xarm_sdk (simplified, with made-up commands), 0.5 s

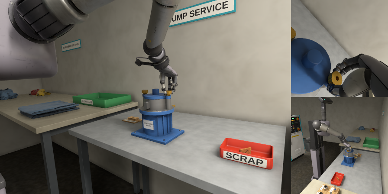R 488 -206 199, -1 1 -100, 100 -10 -1, 23, tips 13 21 104, 21 56 106, 5 56 106, -8 34 53. Base. Camera -114 -596 292, 75 64 -15, 64 -76 -5
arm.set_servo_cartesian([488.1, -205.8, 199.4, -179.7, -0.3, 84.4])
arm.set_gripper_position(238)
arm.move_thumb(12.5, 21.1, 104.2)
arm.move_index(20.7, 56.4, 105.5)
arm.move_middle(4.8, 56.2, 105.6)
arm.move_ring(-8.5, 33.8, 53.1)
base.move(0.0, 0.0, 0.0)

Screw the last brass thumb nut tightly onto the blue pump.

arm.set_servo_cartesian([488.8, -205.8, 200.3, -179.7, 0.3, 14.2])
arm.set_gripper_position(83)
arm.move_thumb(14.7, 41.7, 98.3)
arm.move_index(19.0, 47.2, 102.9)
arm.move_middle(4.7, 44.9, 101.4)
arm.move_ring(-8.5, 33.8, 49.2)
base.move(-0.2, -0.1, 0.0)
